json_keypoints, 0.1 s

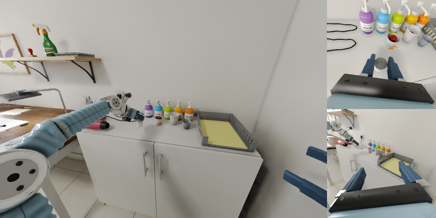R 326 -272 174, 82 57 -7, 56 -76 34, 94. L 623 291 105, 75 -24 -62, -30 -96 1, 36. Camera 62 20 397, 91 19 -36, 21 -98 0
{"right": {"points": [227.6, -341.0, 182.5, 293.7, -229.1, 154.8, 357.5, -315.4, 193.4]}, "left": {"points": [532.5, 319.3, 178.7, 614.3, 264.3, 104.9, 630.9, 317.7, 104.6]}}

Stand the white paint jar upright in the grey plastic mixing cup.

{"right": {"points": [227.7, -341.0, 182.4, 293.8, -229.2, 154.8, 357.6, -315.4, 193.4]}, "left": {"points": [550.0, 286.1, 201.5, 628.5, 226.2, 128.3, 648.0, 275.5, 128.1]}}
